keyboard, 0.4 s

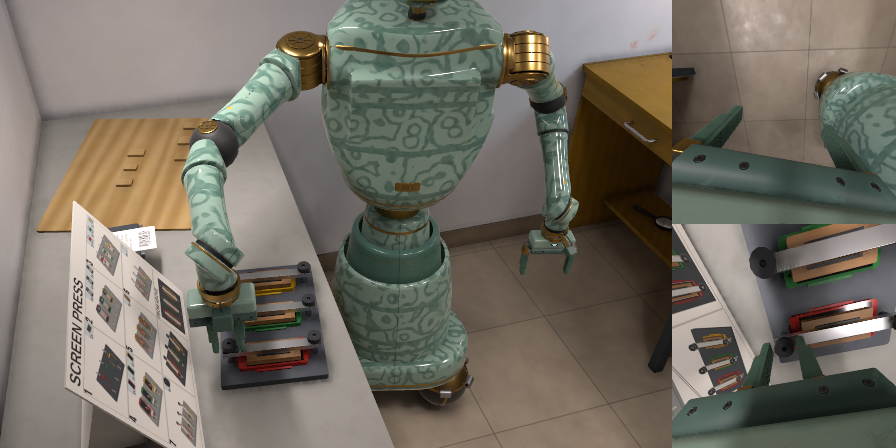R -190 883 792, 0 100 1, 99 0 15, 32. L 573 1217 1361, 0 100 -1, -100 0 -2, 110. Base. Camera 1744, 0 61 79, 100 0 0

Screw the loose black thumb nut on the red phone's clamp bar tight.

R> w1 e43 x11
